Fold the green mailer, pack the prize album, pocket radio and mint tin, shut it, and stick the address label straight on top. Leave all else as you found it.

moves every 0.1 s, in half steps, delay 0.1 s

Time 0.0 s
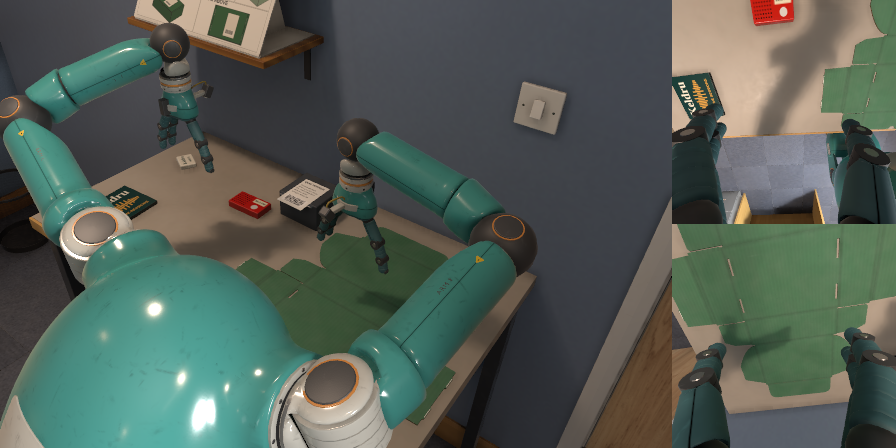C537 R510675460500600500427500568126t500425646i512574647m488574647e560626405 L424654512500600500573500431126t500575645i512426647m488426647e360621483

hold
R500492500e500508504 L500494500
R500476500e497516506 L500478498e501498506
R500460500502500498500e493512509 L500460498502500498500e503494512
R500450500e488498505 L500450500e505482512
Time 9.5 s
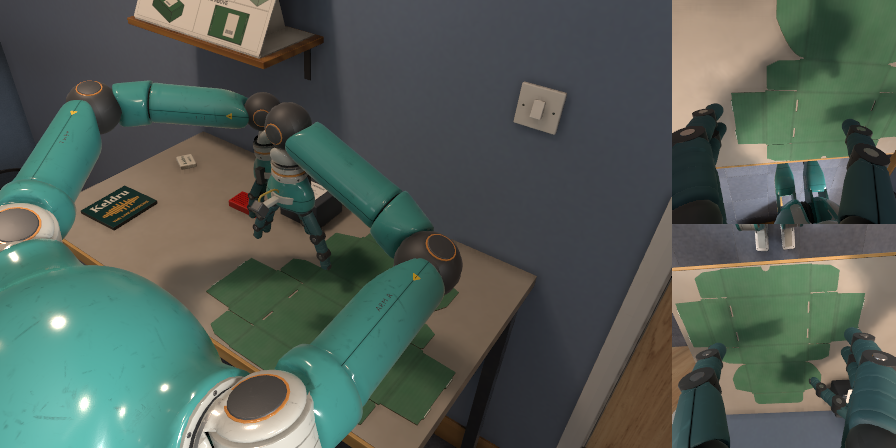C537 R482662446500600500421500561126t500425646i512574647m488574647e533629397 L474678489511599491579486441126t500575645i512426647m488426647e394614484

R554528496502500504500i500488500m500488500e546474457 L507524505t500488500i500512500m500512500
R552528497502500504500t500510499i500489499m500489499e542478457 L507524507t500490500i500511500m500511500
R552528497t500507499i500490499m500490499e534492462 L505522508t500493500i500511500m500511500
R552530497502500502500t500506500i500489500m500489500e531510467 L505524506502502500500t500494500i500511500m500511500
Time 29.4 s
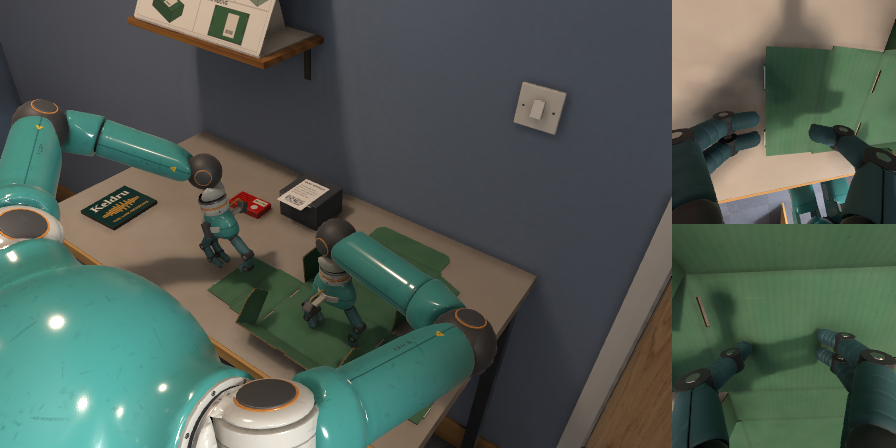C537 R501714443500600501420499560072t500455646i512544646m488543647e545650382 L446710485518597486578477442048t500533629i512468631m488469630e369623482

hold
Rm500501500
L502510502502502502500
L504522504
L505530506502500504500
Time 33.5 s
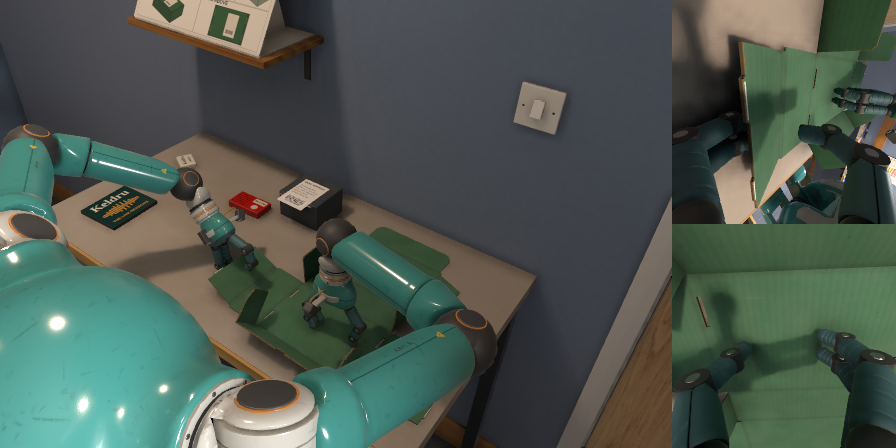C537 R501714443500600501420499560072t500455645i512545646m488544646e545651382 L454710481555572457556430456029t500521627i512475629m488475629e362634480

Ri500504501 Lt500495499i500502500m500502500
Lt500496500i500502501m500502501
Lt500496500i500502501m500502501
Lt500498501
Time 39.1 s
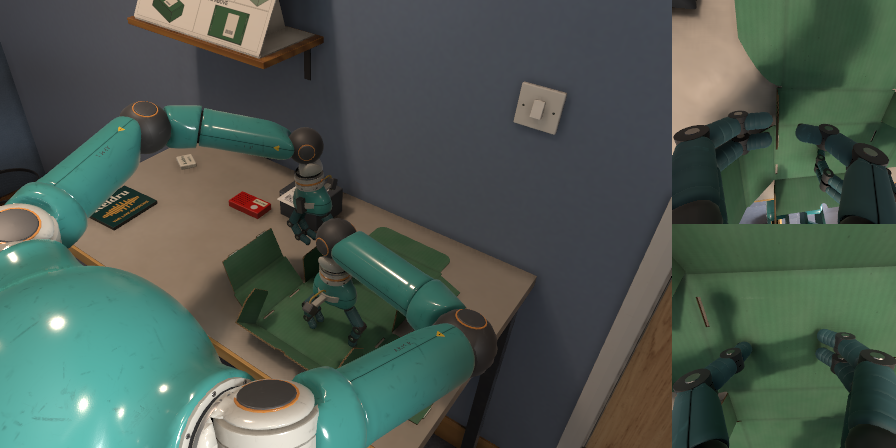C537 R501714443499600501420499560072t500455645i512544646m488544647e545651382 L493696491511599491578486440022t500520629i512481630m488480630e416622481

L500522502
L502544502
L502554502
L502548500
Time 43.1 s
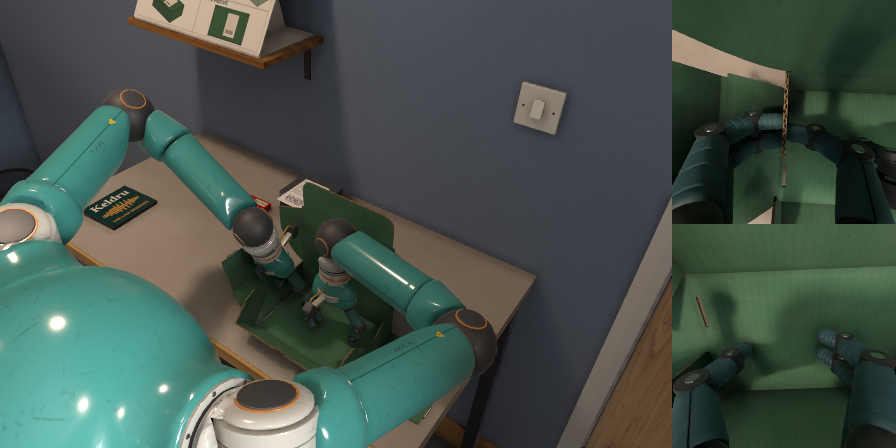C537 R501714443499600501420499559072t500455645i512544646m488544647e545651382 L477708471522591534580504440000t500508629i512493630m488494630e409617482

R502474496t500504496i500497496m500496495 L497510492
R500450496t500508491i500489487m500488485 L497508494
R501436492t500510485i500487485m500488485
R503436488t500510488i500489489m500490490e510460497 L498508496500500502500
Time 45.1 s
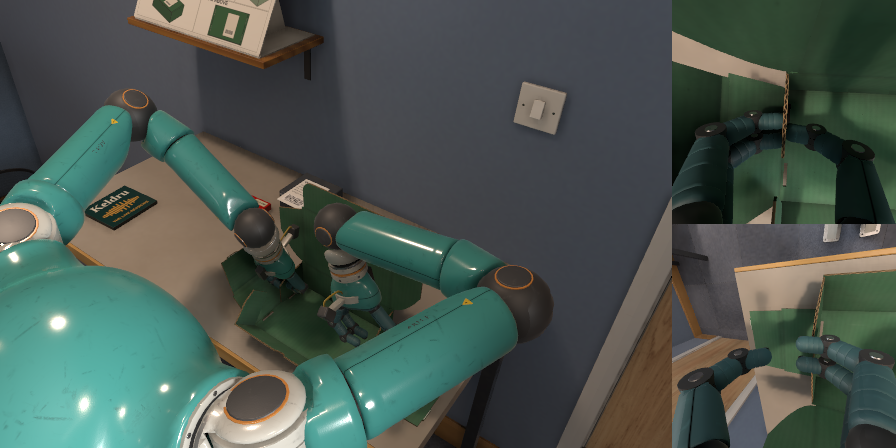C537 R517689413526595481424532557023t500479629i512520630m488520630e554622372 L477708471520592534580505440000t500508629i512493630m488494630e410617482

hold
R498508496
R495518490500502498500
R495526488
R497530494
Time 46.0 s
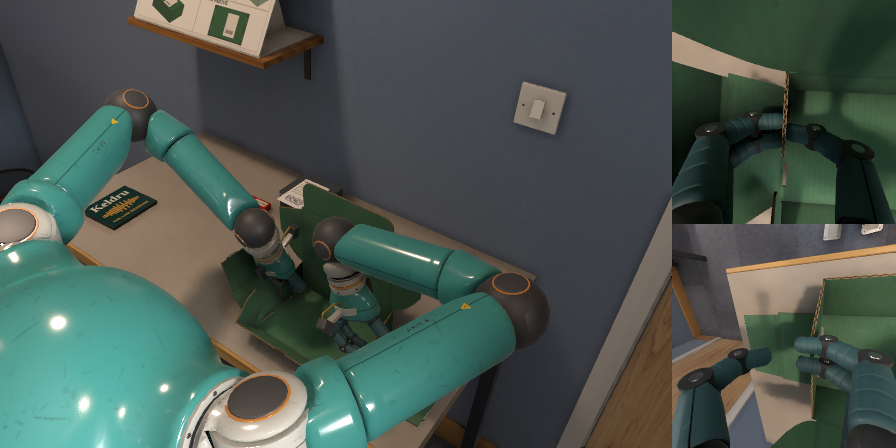C537 R517696413526595481425533558022t500479629i512517629m488520630e554626373 L477708471520592534580505440000t500508629i512493630m488494630e410617482

R523520532i500504503
R523522530i500505503 Lt500488492i500512495m500513490
R521526528i500506504
R519530528i500506504
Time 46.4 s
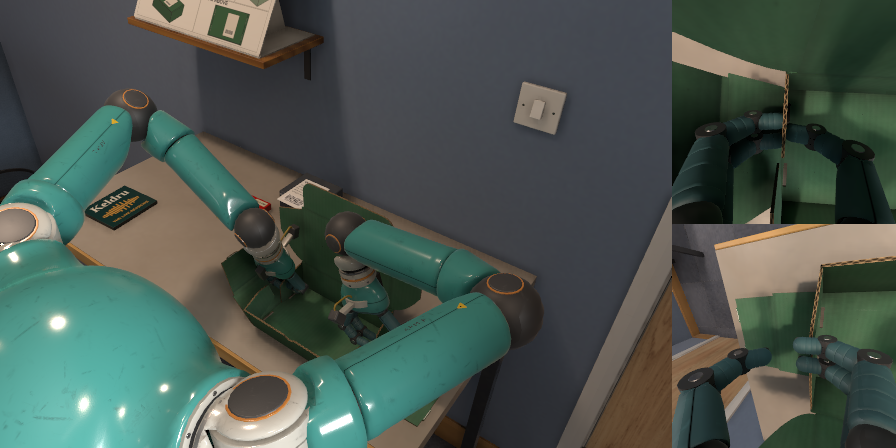C537 R522699419526595481425532558022t500479629i512517629m488520630e553628375 L477708471520592534580505440000t500508629i512493630m488494630e410617482

R514526521i500507504
R507516509
hold
R500504498498500500500i500505503
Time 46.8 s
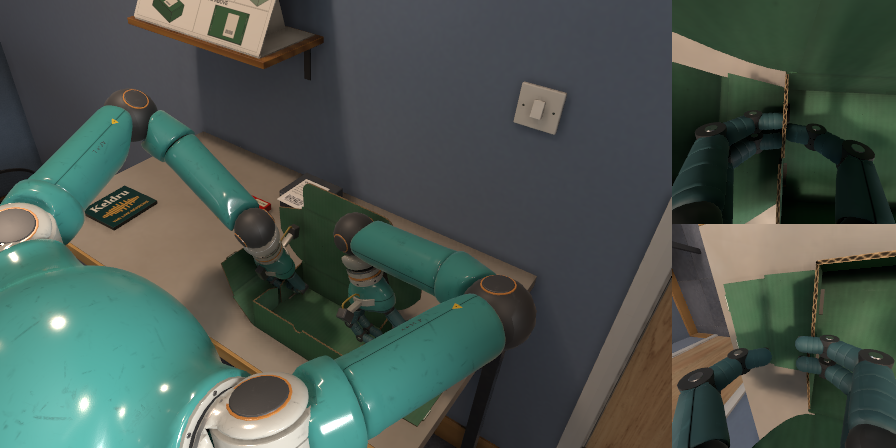C537 R525702424526595481425532558023t500479629i512519630m488519630e552630376 L477708471520592534580505440000t500508629i512493630m488494630e410617482

Ri500505503
hold
R500508498
hold
R500510498 Lt500494496i500506498m500507495
Lt500499500i500501500m500501500
Lt500502500i500499500m500499500
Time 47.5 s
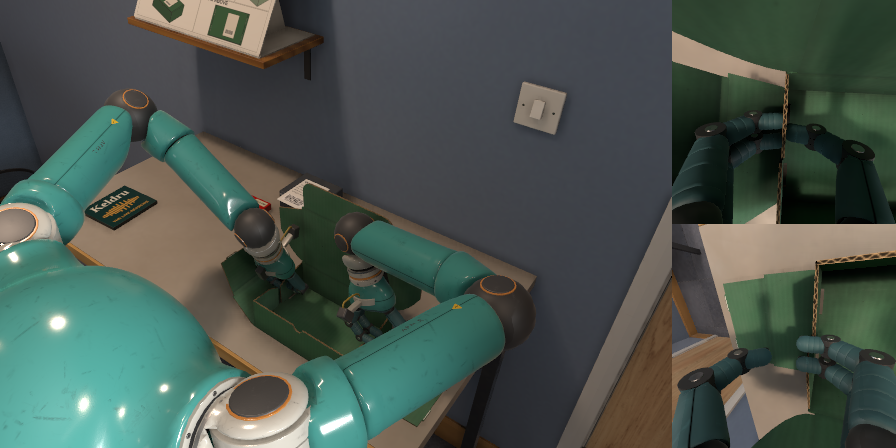C537 R524702424525595480425532558024t500479629i512520631m488519630e552630376 L477709471520592534580505440000t500509629i512494630m488494630e410617482

Rm500501501 Lt500503500i500497500m500497500
Lt500504500i500496500m500496500
Rm500502501 Lt500507501i500492500m500492500
Lt500505500
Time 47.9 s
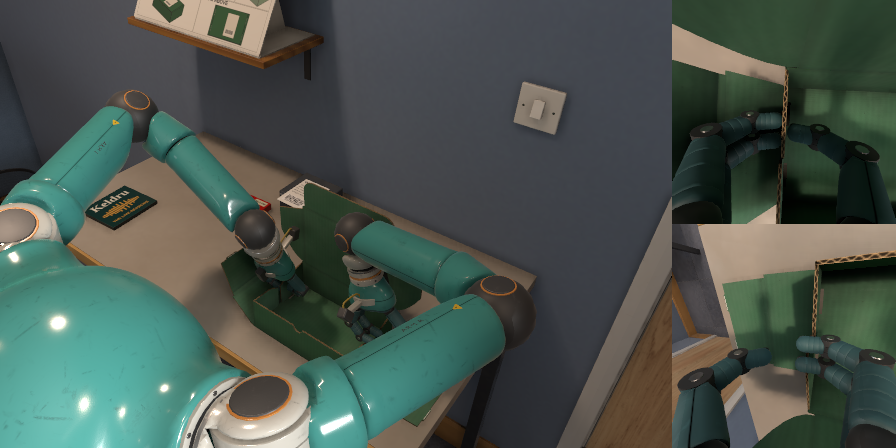C537 R524702424525595481425532558023t500479629i512520631m488519630e552630376 L477709470520592534580505440006t500513629i512490630m488490630e410617482

Lt500503500
Rm500503502 Lt500501500
hold
Rm500504502
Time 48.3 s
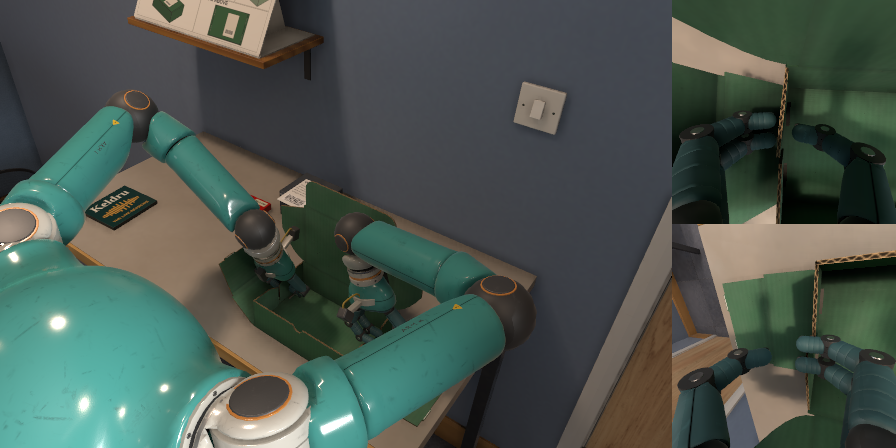C537 R524702424525595481425532558023t500479629i512520631m488519630e552630376 L477709470520592534580505440016t500517629i512484630m488485630e410617482

hold
Rm500504503 L498478496
Rm500504503 L491440491
R502510498 L485416490492502499500t500507500i500493500m500493500e457440496
Rm500505503 L479416494477504496500
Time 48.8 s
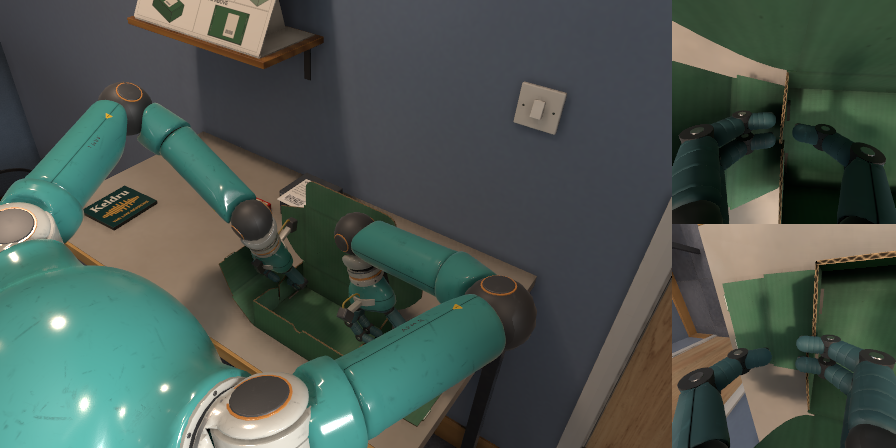C537 R524702424525595481425532558024t500479629i512520631m488519630e552630376 L476701469520592534579505440016t500517629i512484630m488484630e408613482

L476428499465504496500
Ri500503502 L476446502459506496500
L478458504457506494500
L478462504457504494500
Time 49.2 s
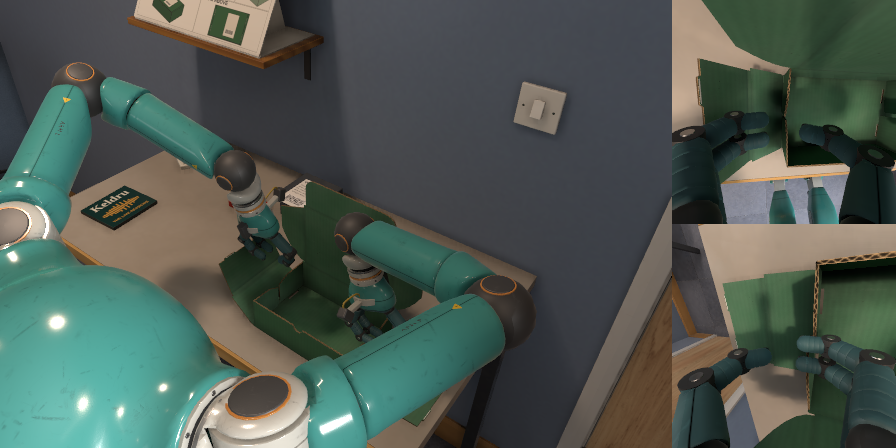C537 R525702424525595481425532558024t500479629i512521631m488519630e552630376 L471687468524597509577486438029t500524629i512477631m488478630e392605481

Rm500505503 L473464509459504490500
L467470515460506486500
Ri500503502 L457482527462506482500
R500510498498500498500m500506503 L448496538465504475500
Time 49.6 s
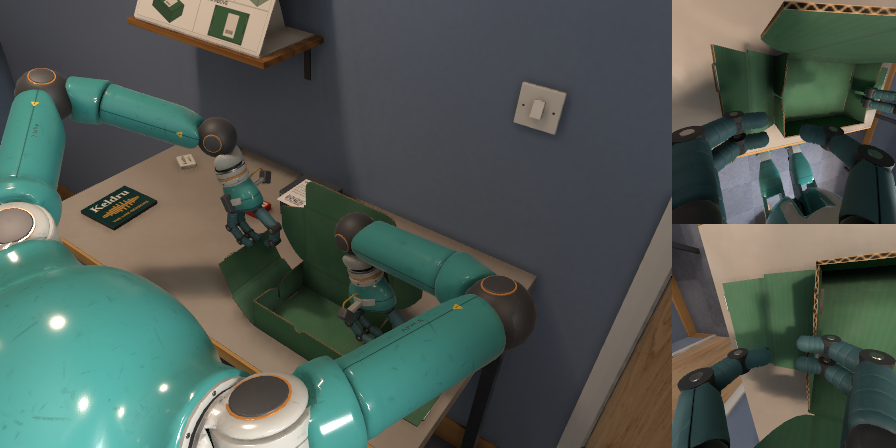C537 R525702424525595481425532558024t500479629i512521631m488519630e552630376 L465679469533592479572461443030t500524629i512477631m488478630e375608481

L440510542469502471500
L437518547473502469500
L440536544474500466500
Ri500503501 L450562539477500468500
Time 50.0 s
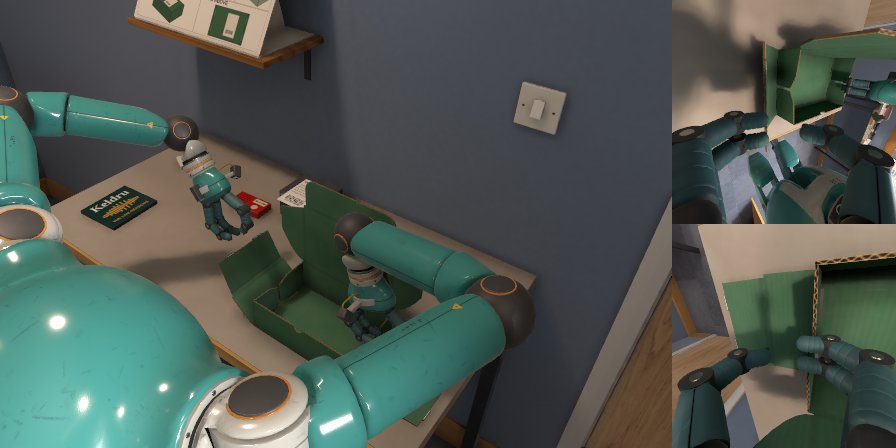C537 R524702424525595481425532558024t500479629i512520631m488520630e552630376 L452681478551576460560435453030t500524629i512477631m488477630e358614476

L459584530479500472500e492544505
Ri500502501 L468594521481502476500e509552511
L479576514486500483500
L493538507495500490500
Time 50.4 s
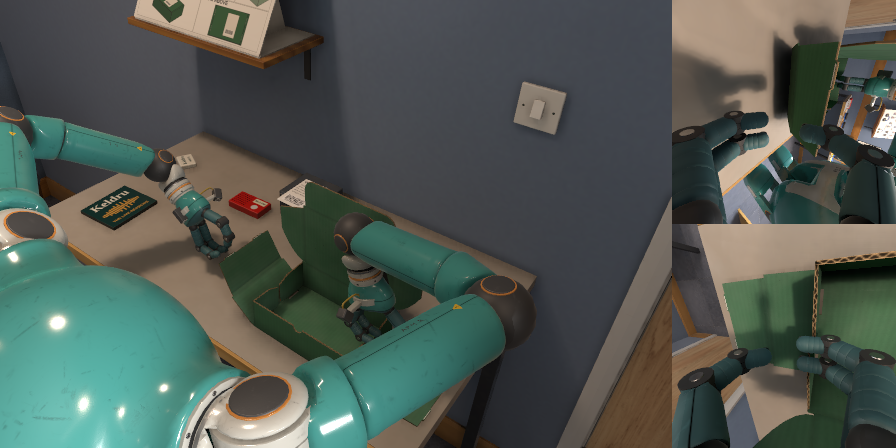C537 R524702424525595481425532558024t500479629i512520630m488520631e552630376 L443699484564558450546419465030t500524629i512477631m488477630e354624476

Ri500503502 L500508502
hold
R502510500 L500502500500500502500
Rm500504503 L500502500
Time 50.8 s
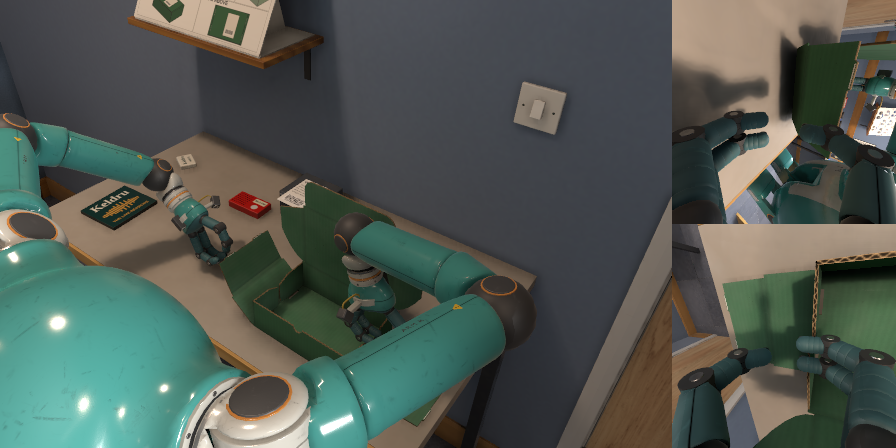C537 R524702424525595481425532558024t500479629i512520630m488520631e552630376 L443701484566556450544417465030t500524629i512477631m488477630e355627477

hold
L502500500
hold
L502498500
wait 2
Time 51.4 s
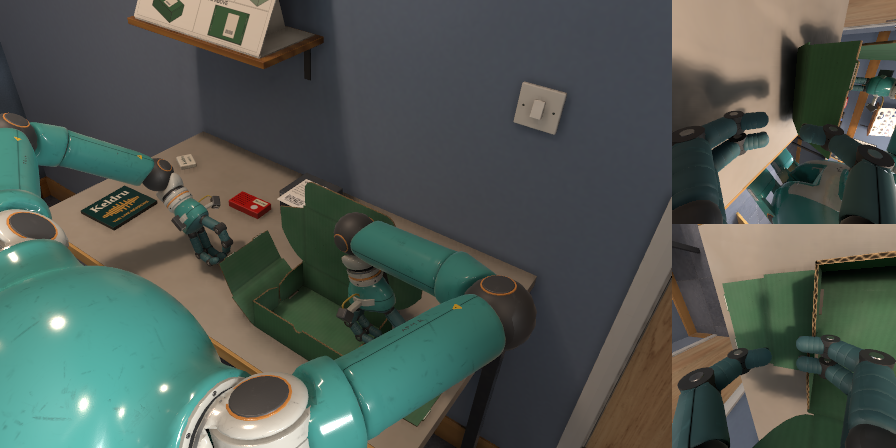C537 R524702424525595481425532558024t500479629i512520630m488520631e552630376 L443701484566556450544417465030t500524629i512477631m488477630e355627477

Ri500503503
hold
L504504498
L518520484
L537534470500500502500
L550526461500500500500
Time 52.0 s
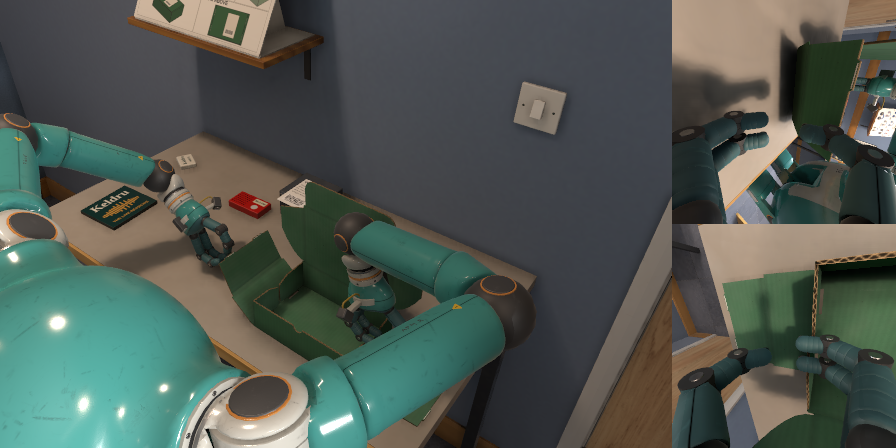C537 R524702424525595481425532558024t500479629i512520631m488520631e552630376 L445702483566556450544417465030t500524629i512477631m488477630e355628477

Ri500504502 L556510456498500498500
L556500456496500496500
Ri500504501 L558494456495500494500e525508509
L552490460495500494500e527504509
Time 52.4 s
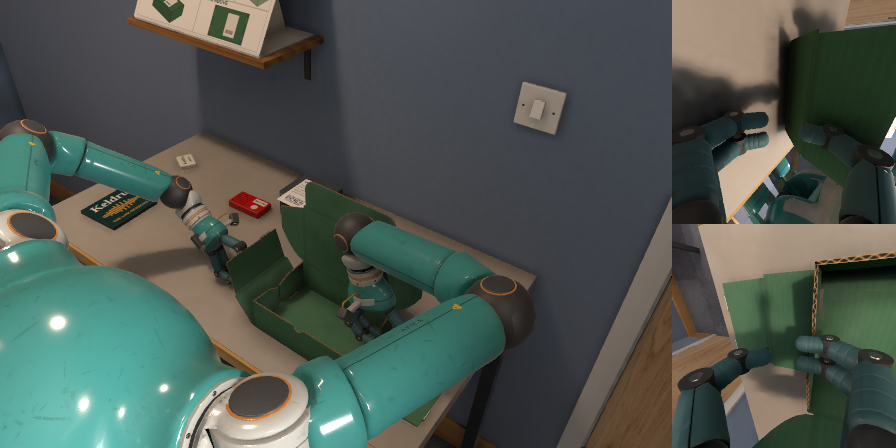C537 R524702424525595481425532558024t500479629i512520631m488520631e552630376 L456706474566555449543416467030t500524629i512477631m488477630e361632480

L547486465498500496500
L543484467502500500500
L543482467507500507500t500502500i500498500m500498500
Rm500505503 L535488472512500517500
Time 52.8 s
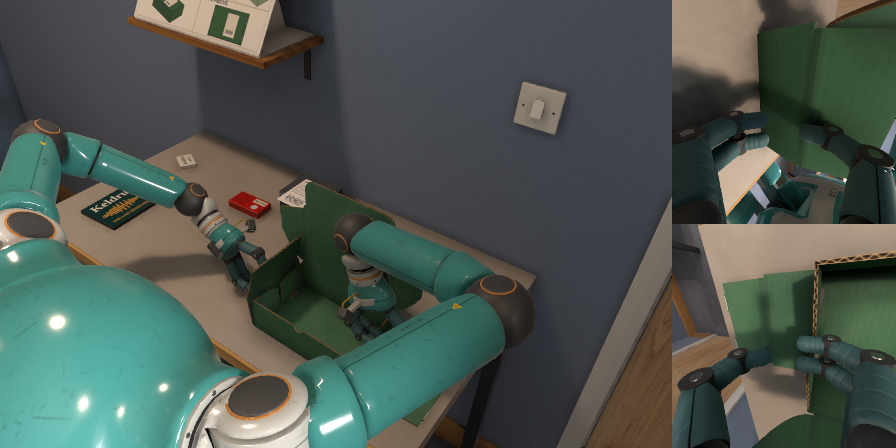C537 R524702424525595481425532558024t500479629i512520631m488520631e552630376 L466703466567552448541415468030t500524629i512477631m488477630e366632481

L526492479519500524500t500503501i500499500
L518498484521500528500
L513502491523500530500t500504503
Rm500505502 L509508493523500530500e572426499
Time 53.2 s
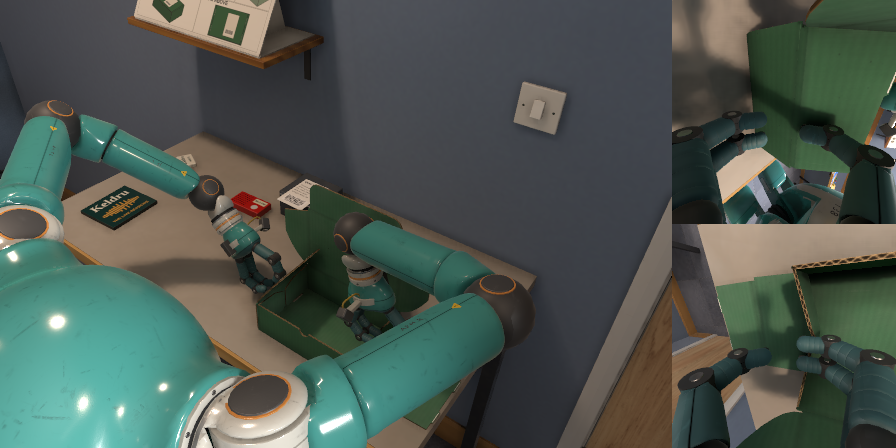C537 R524702424526595481425532558024t500479629i512520630m488520631e552630376 L472701461558567455553426459032t500524628i512476631m488476630e375622483

Ri500502502e500506500 L508510495523500530500e580422492
L508510495523500532500t500502503
R502508498 L508514495523500532500
Ri500501501m500502501 L506518497525500532500e592442474
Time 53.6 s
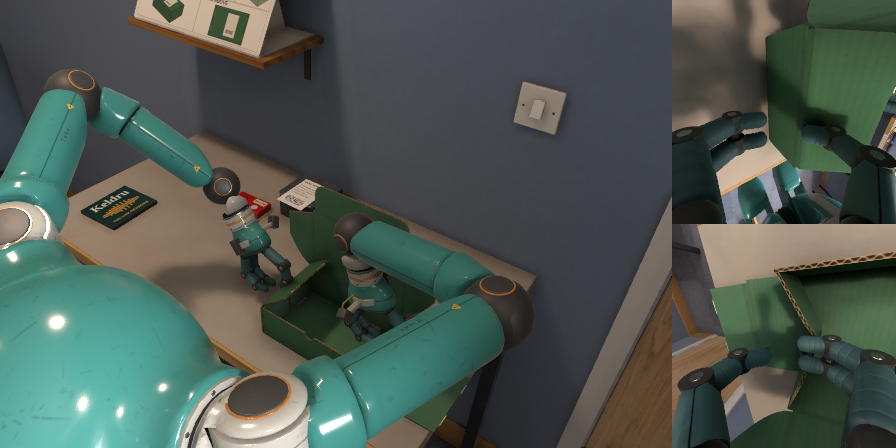C537 R524703424526595481425532558026t500479629i512521631m488523632e552630376 L473701460543584467566446448034t500527629i512476631m488476630e389606482

Ri500500499m500499499 L504516498525500532500e587452471
Ri500498499m500496498 L502510500523500532500t500499500e581462469
Ri500498499 L502510500523500530500t500498498e577476470
Re498492500 L502514500523500530500e569488471
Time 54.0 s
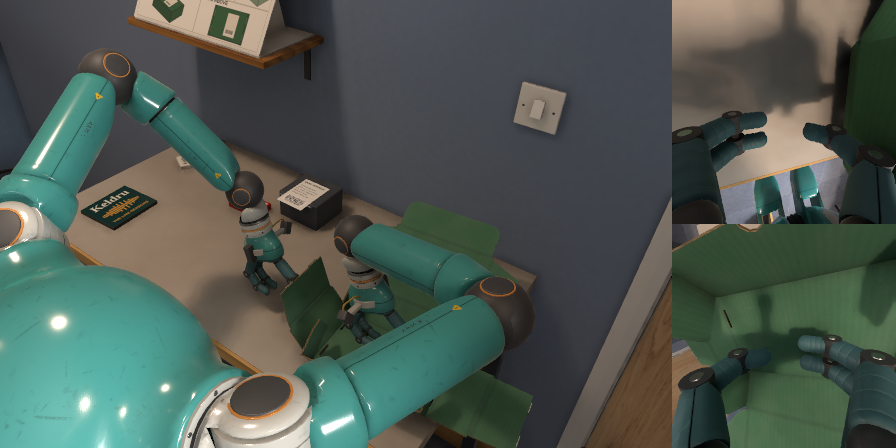C537 R525704424526595480425533558026t500479629i512522631m488523632e552631376 L473704460522596482576472441035t500528631i512476631m488476630e408596476

L502516498523500528500e566502477
L504526498518500520500e551514487
L500538498512500515500t500496500i500504500m500504500e540530496
L498528500t500495500i500505500m500505500e519530504
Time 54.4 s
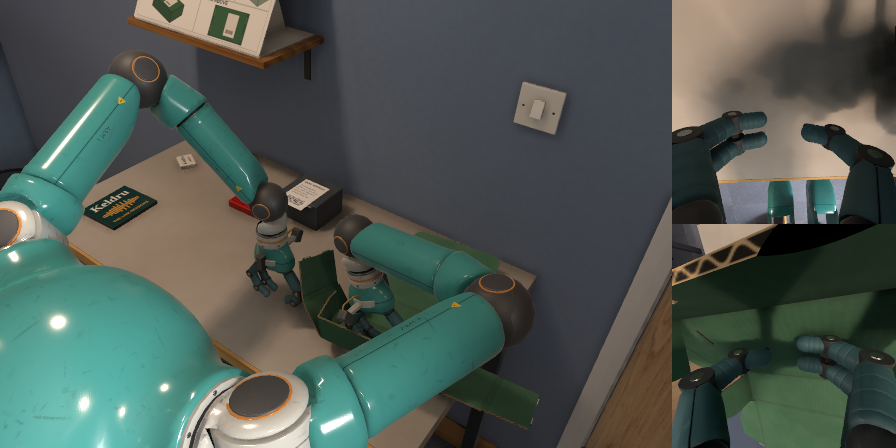C537 R525704424526594480425533558024t500479629i512520631m488521631e552630377 L473708460503600498579496439033t500526630i512476631m488476630e421596472

L498512500i500505500m500505500e499518508
L496502504t500497500i500505500m500505500e489510509
L496502502t500498500i500505500m500505500e489510509
L496502502t500497500i500505500m500505500e491508507
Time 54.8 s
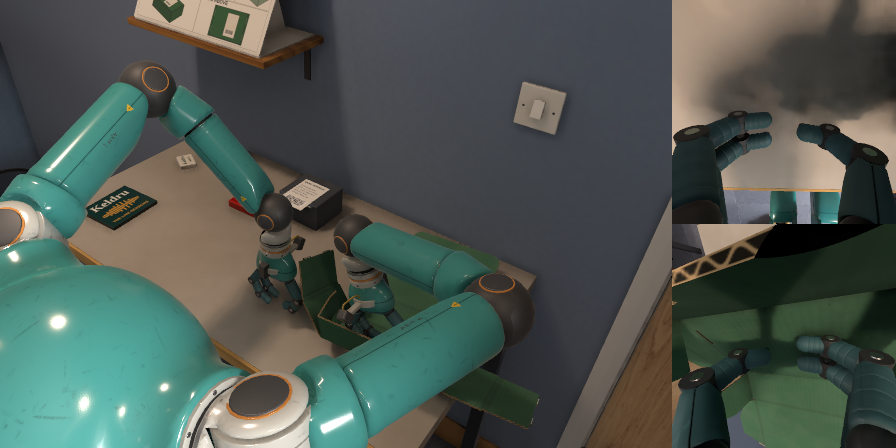C537 R525704424526595480425533558024t500479629i512520631m488521631e552630377 L473712461500600500579500439023t500521630i512481631m488481630e422601473

L496500502t500497500i500505500m500505500e494506505
L496502502t500496500i500505500m500505500
L498500502t500496500i500505500m500505500
L496504502t500496500i500505500m500505500
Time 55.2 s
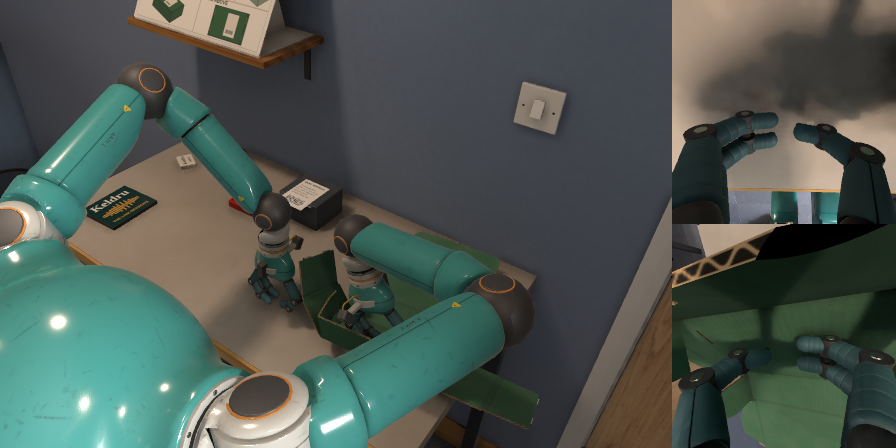C537 R525703424526595480425533558024t500479629i512520631m488521631e552630377 L472712461500600500579500439013t500518630i512487631m488487631e420602474

Lt500496499i500505500m500505500
L498500500t500495499i500505500m500505500
Lt500495500i500505500m500505500
Lt500496500i500503500m500503500
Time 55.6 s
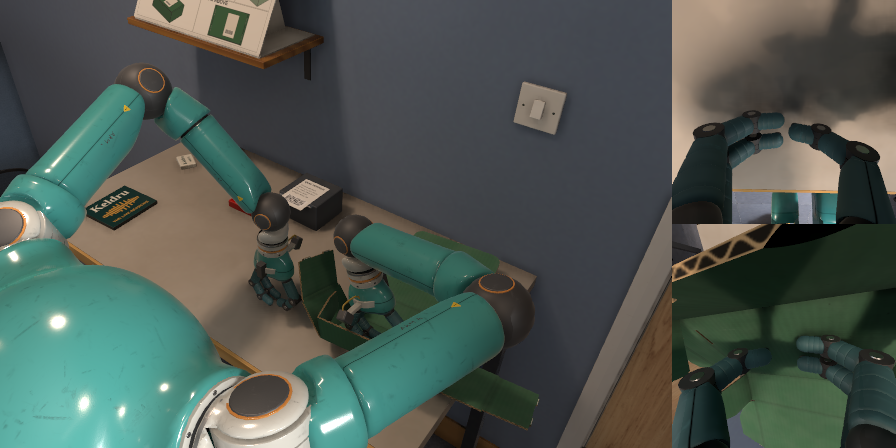C537 R525704424526595480425533558024t500479629i512520631m488521631e552630377 L472712462500600500579500439002t500512629i512493631m488493631e420602475

Lt500496500
Lt500500499
Lt500497498i500504498m500504498
Lt500492494i500508495m500508495
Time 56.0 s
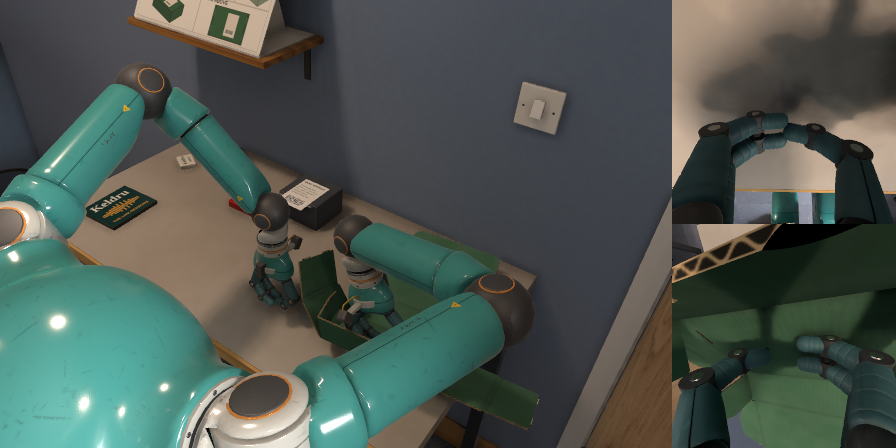C537 R525704424526595480425533558024t500479629i512520631m488521631e552630377 L472712462500600500579500439000t500508629i512496631m488496631e420602475

L498500500t500487491i500511493m500511493
Li500509494m500509494
Lt500494496i500505497m500505497
Lt500499500i500500499m500501500
Lt500502502i500497501m500497501
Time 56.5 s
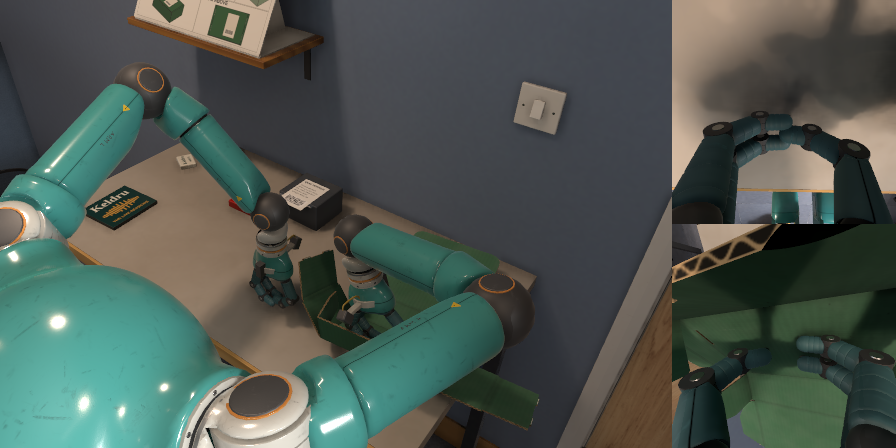C537 R525704424526595480425533558024t500479629i512520631m488521631e552630377 L471712462500600500579500439000t500504627i512499629m488500628e420602475

Lt500502501m500497501
Rt500495501i500505500m500504500 L500498500t500502501
R506504499502498504500t500487502i500513502m500513502 L498482500t500505501i500495501m500495501
R512506497505496508500t500485508i500521513m500520513 L496464502t500510502i500489501m500489501
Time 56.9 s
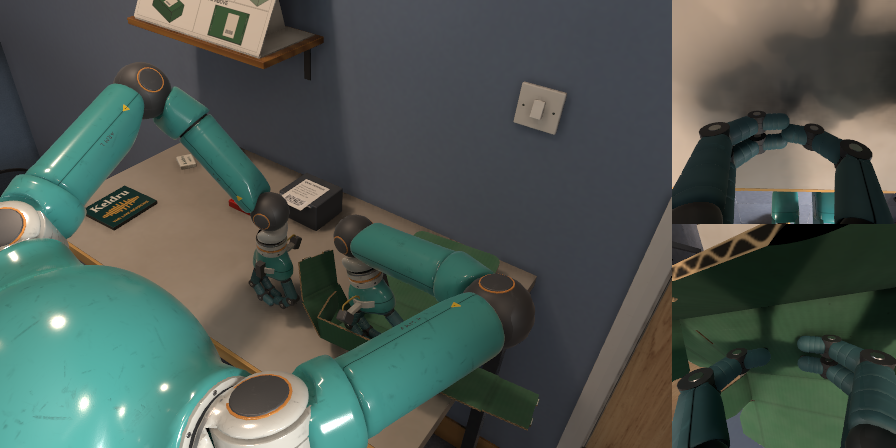C537 R525704424526595480425532558029t500476630i512523631m488523631e552630377 L471712462500600500579500439000t500507628i512497630m488496630e420602475

R514508495507496509500t500482515i500516514m500516514 L496456504t500513501i500485501m500485501
R514510497507496509500t500488512 L496454502t500510501
R514510497507494509500i500504504m500505504 L496456504t500505500
R514508497507494507500t500499502i500503502 L499456508502500498500
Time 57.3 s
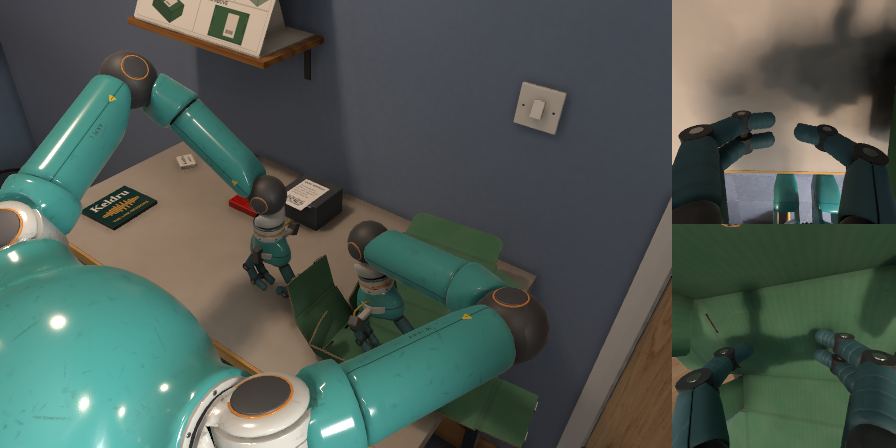C537 R527706423520597485421524556068t500456644i512541645m488542645e555631372 L470702462500600500579500439020t500520630i512482631m488482631e415597474

R512508497507496507500 L501458514502500496500
R512508497505496510500t500499500 L504460518501500494500e474478497
R514510495505496510500 L506462523501498492500
R514510495507496509500 L509464525501498492500
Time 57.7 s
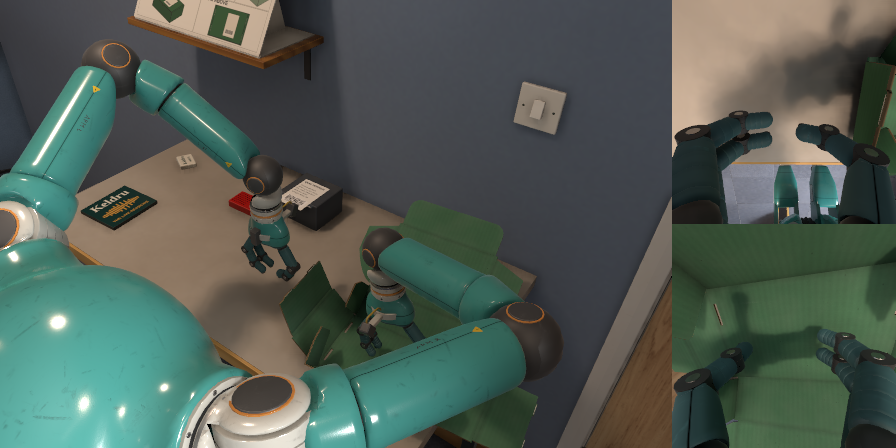C537 R530708423513599490418517554071t500456645i512544646m488544646e558632366 L471693465504600501579497439022t500520629i512481631m488481631e409592474

R514508497507494509500 L511466527501500490500
R514508497507494509500 L511468529501500490500
R514508497507496509500 L511470529503498490500
R514508497505496510500 L513470529503498488500
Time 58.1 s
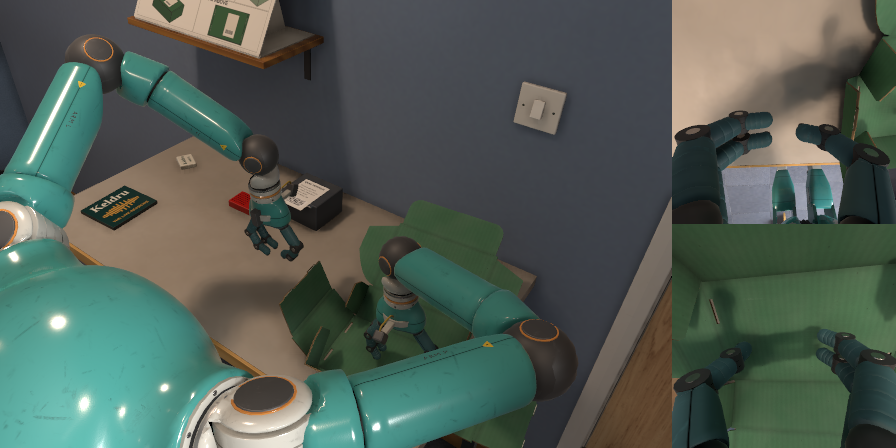C537 R533709422507600496415508552072t500455646i512544647m488544646e560633360 L473686472512599502579492439022t500520629i512481631m488481631e403590474

R514510497505496510500 L513470531503500488500
R512510497507496507500 L511472529501500490500
R508512497 L508482517501500494500
R502514500500498502500 L503494506
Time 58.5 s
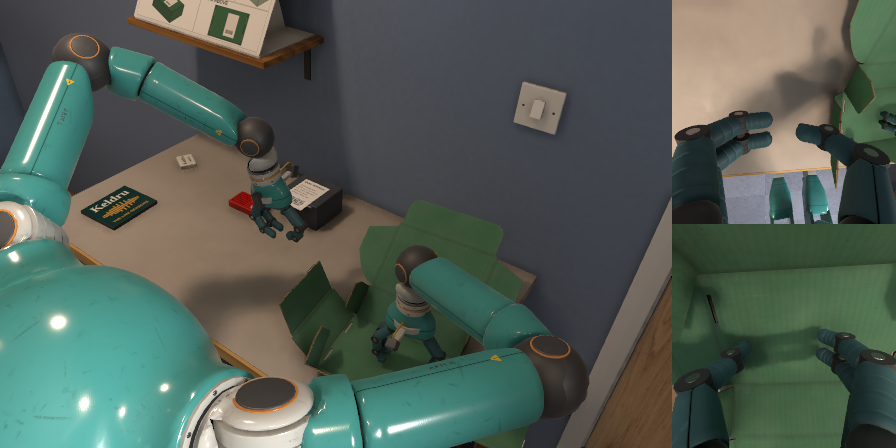C537 R535711421501600500413501550072t500455646i512544647m488544646e562634355 L476680478520598504579487440022t500520629i512481631m488481631e398590475

R500516500
R496514502
R481508512500502500500
R464508524500506500500
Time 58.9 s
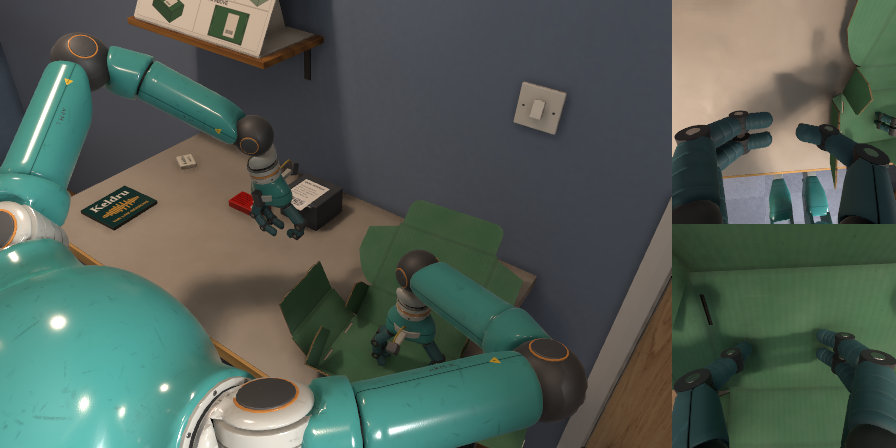C537 R535714422500600500413500549071t500455646i512542646m488544646e562635355 L476680478520598504578487439022t500520629i512481631m488481631e398590475

R453508531500506500500
R449508531500506498500i500505501m500501501
R451508529500506498500i500507501e481506548
R449508529m500502501
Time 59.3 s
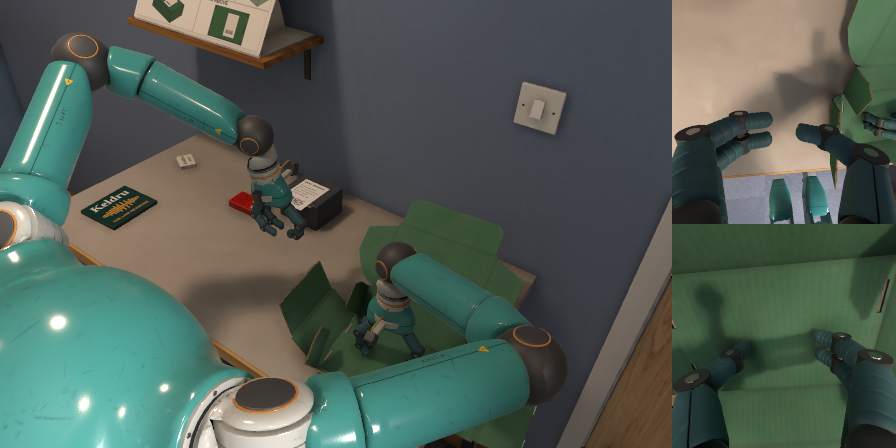C537 R525714428500600501415499553069t500454646i512540646m488542646e559637362 L476680478520598504578487439022t500520629i512481631m488481631e398590475

R451508529498504498500i500508501m500504501
R449508529498506498500t500501500i500508501
R449508531500506500500i500508501m500505501
R451508529500506500500i500508501m500506501
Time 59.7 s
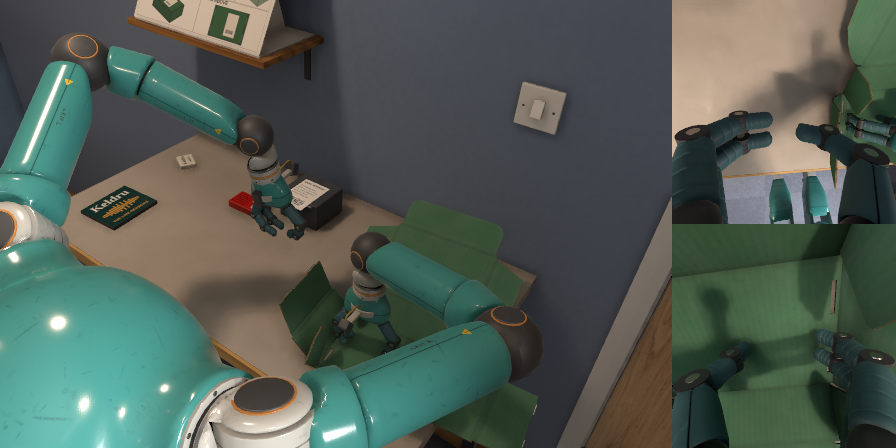C537 R515714434500600501417499556070t500455646i512542646m488541647e555638371 L476680478520598504578487439022t500520629i512481631m488481631e398590475

R451508529498506498500
R451508529498504498500i500506500m500505500
R451508531498504498500i500506500m500506500
R453510529498506498500
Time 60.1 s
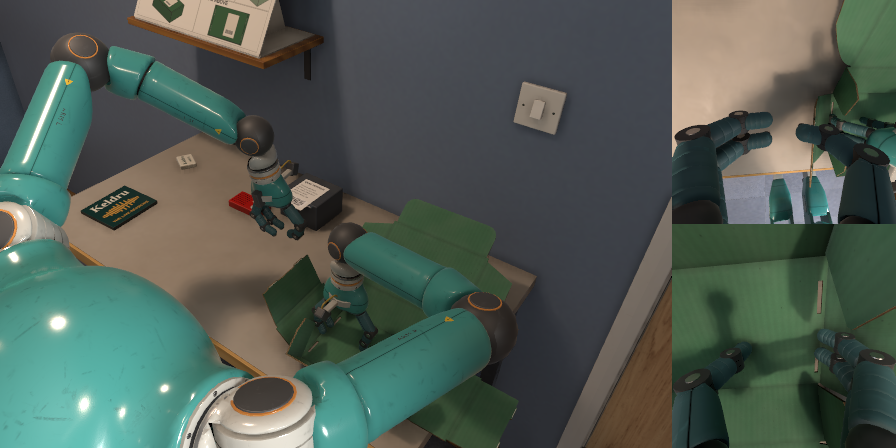C537 R505714440499600501419499559071t500455645i512545647m488543647e550640379 L476680478520598504578487439022t500520629i512481631m488481631e398590475

R470516517
R488522505i500505500m500505500
R496524498
R498524498m500506500
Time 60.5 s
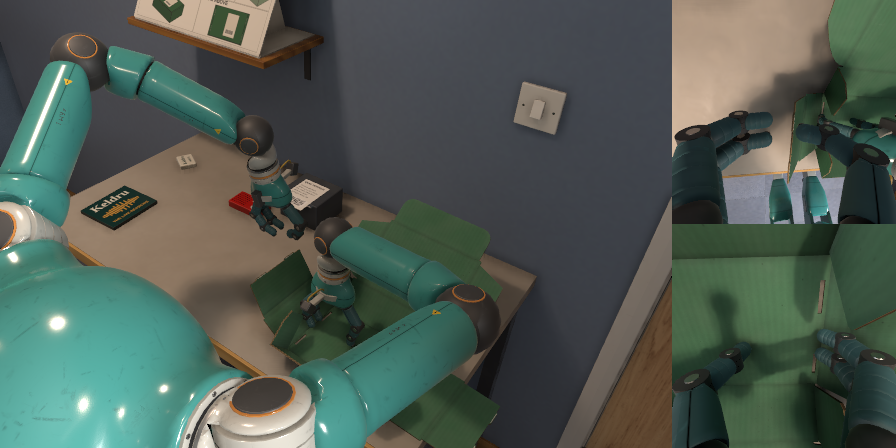C537 R501714443499600501421499561072t500454645i512544646m488543646e545642384 L476679478520598504578487439022t500520629i512481631m488481631e398590475

hold
Ri500506501m500507500
hold
Rt500502500
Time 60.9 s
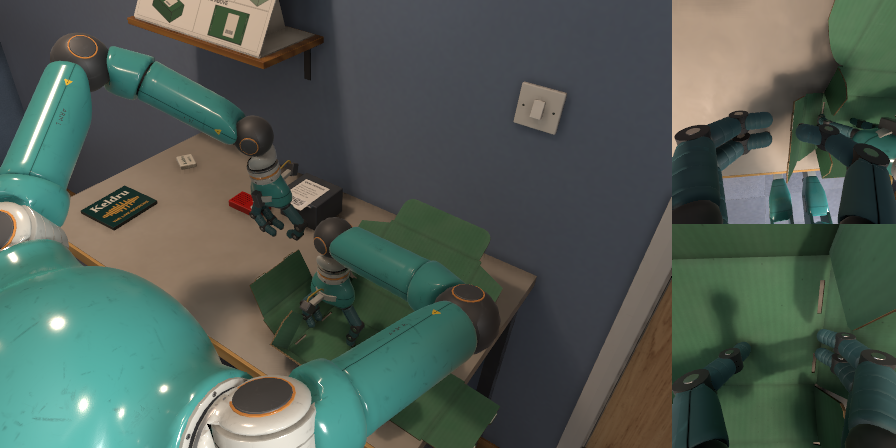C537 R501714443499600501421499561072t500454645i512544646m488543646e545642385 L476680478520598504578487439022t500520629i512481631m488481631e398590475

L502500504
Rm500507501
hold
Rt500503501
Ri500506502
Rm500508501
R500510496e498496502
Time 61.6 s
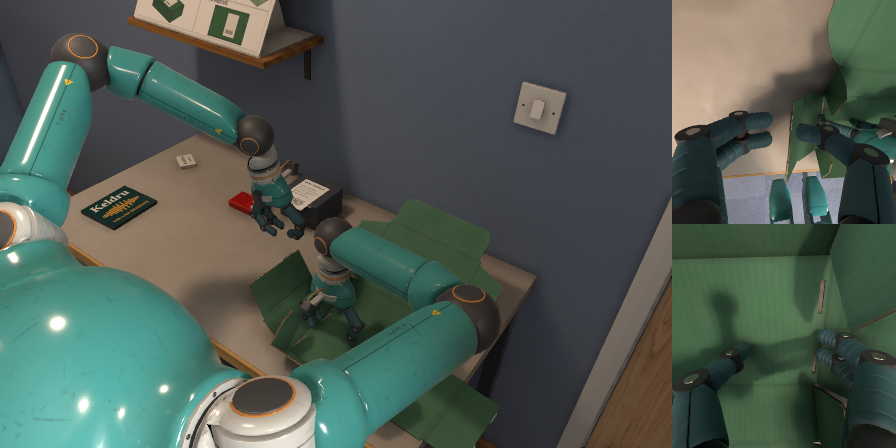C537 R501714443499600501421499561072t500454645i512544646m488543646e545642384 L476680478520598504578487439022t500520629i512481631m488481631e398590475

R503484494e504480498
R503472494
R502476498t500499499i500498499m500499499
Rt500498500i500495499m500495500 L500500500
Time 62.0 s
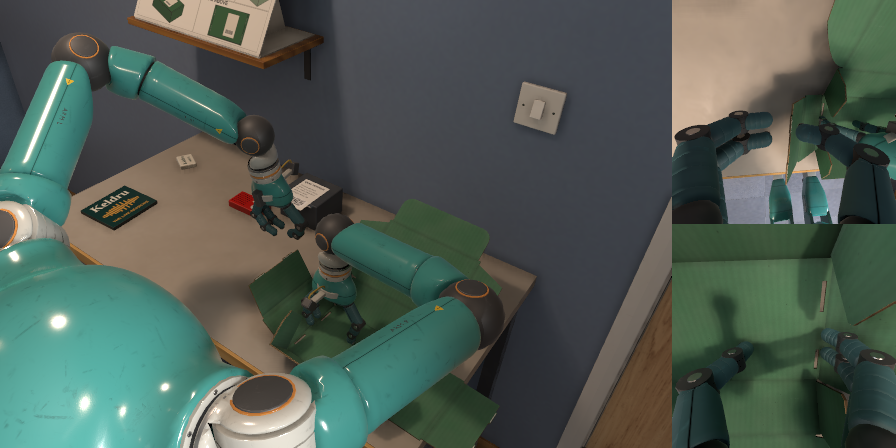C537 R501711443500600500421500561076t500457646i512549648m488550647e546639384 L476680478520598504578487440022t500520629i512481631m488481631e398590475

Rt500498500m500494500
Rm500496500
hold
hold
